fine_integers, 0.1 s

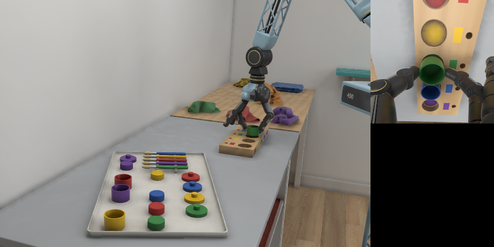R 381 -387 79, 0 0 -100, 86 -51 0, 45, tips 0 -35 175, 30 106 172, 0 33 178, -30 95 176. Base. Camera 962 1182 510, -18 -95 -25, -98 18 4
38145,-38730,7923,27282,15542,71,4546,0,-3548,17532,3034,10583,17164,0,3328,17791,-3034,9537,17578,0,0,0

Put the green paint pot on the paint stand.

38243,-38653,7508,27147,15465,-47,3097,0,-2818,17356,3034,10575,17170,0,2236,17484,-3034,9503,17593,7,-1,0
